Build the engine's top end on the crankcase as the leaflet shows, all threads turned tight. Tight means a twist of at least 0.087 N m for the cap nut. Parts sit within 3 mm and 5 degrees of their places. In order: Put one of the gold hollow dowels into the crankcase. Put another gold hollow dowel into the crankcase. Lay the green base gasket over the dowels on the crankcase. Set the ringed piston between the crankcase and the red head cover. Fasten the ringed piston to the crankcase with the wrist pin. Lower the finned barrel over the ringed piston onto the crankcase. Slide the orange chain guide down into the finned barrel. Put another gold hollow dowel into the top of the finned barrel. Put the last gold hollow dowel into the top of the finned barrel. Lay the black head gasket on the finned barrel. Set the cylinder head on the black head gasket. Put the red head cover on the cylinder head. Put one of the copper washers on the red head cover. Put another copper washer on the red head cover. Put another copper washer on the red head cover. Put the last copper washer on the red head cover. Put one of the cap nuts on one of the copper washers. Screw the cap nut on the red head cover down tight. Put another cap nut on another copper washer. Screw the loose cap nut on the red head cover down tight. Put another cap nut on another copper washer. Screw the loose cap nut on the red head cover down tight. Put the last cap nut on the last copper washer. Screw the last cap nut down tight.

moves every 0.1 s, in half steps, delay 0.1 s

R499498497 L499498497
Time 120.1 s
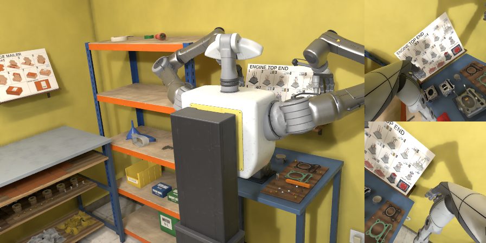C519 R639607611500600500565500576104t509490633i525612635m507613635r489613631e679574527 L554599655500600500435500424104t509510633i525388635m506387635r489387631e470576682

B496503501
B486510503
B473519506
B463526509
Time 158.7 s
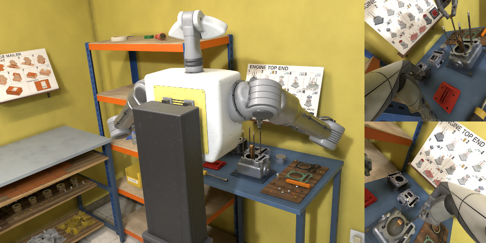C519 R581646643495600502542500591000t517541634i517563635m507548572r489545563e625628553 L517664673500600500411500454104t509510633i525388635m506387635r489387631e412634640

hold
hold
R501508496501502503500
R501520496504502506500
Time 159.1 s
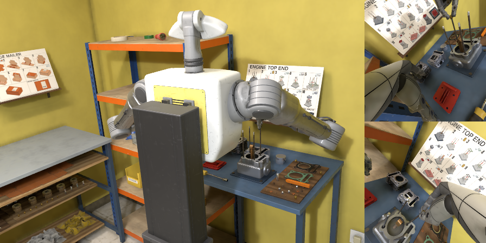C519 R581647643495600502542500591000t517541634i517563635m507548572r489545563e625628553 L517664673500600500411500454104t509510633i525388635m506387635r489387631e412634640

R503528497506500513500
R506532496507500517500
R506534494509500518500
R504534495511500518500
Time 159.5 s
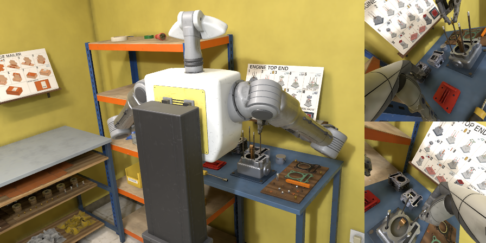C519 R581654642484598507542500591000t517541635i517563635m507547572r489545563e625635545 L517664673500600500411500454104t509510633i525388635m506387635r489387631e412634640

R501538496510500516500
R501544496507500511500
R501550496e494520475
R501554496501500503500
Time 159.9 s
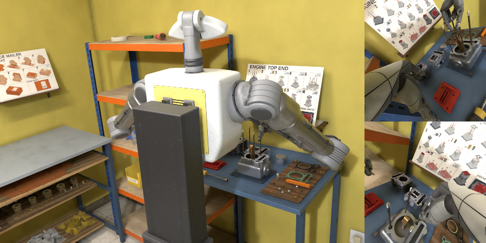C519 R581664642476596512542500591000t517541635i517563635m507547572r489545563e623641537 L517664673500600500411500454104t509510633i525388635m506387635r489387631e412634640

R501556496
R501556496
R501550496
R499540497
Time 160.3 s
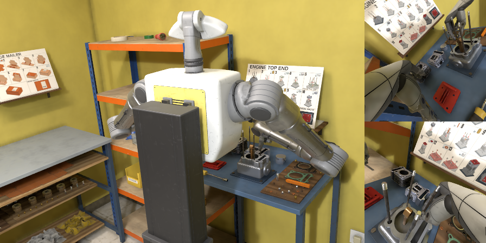C519 R581676642475596512542500591000t517541635i517563635m507547572r489545563e620645533 L517664673500600500411500454104t509510633i525388635m506387635r489387631e412634640

R499530497
R501520498t501505498i501496499
R501510496t500502500i500499500
Rt500499500i500501500
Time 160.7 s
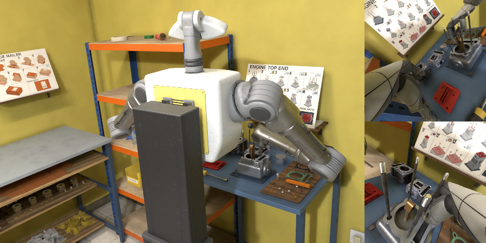C519 R581681642475596512542500591000t517541634i518563635m507547572r489545563e618647532 L517664673500600500411500454104t509510633i525388635m506387635r489387631e412634640

hold
Rt500498500i500501500
Rt500498500
Rt499495500i499503500
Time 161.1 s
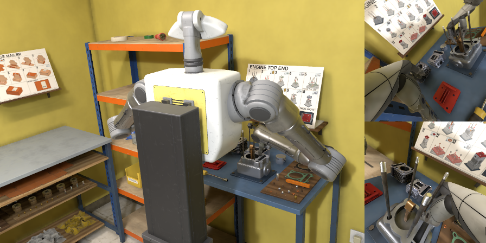C519 R581681642475596512542500591000t517541634i517564635m507547572r489545563e618647532 L517664673500600500411500454104t509510633i525388635m506387635r489387631e412634640

Rt499494500
Rt499493501
hold
R501498496t499493502i500499500
